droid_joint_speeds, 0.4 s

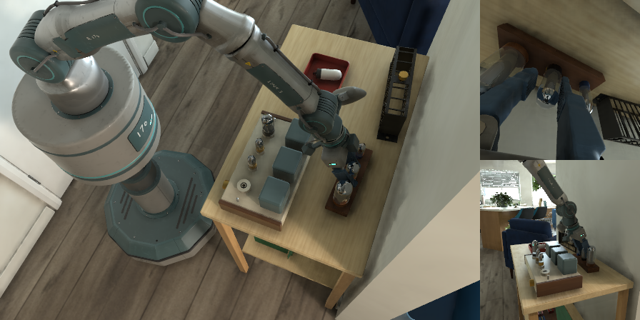R joints 3 57 84 1 14 -1, 765 -32 59, 42 -2 -91, 5 100 0, 39. Torso joints 244. Camera 687 -519 1038, -20 41 -89, 97 22 -11

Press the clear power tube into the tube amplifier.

[-0.01, 0.00, 0.00, -0.08, 0.00, 0.08, 1.00, 0.000]
